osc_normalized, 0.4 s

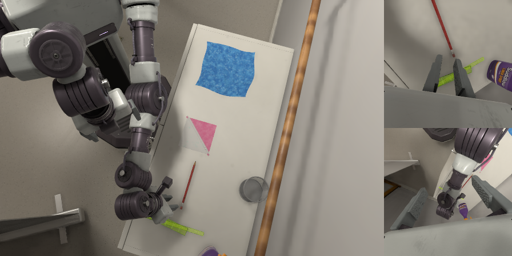R 445 -30 356, 0 0 -100, 0 100 0, 104. L 665 -6 46, 17 38 -91, 97 12 23, 26. Camera 694 47 1045, -22 12 -97, 47 88 0

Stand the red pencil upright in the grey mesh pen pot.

[0.001, 0.002, 0.000, 0.000, 0.000, 0.000, -1.00, -0.017, 0.121, -0.001, -0.235, 0.050, 0.394, 0.50]
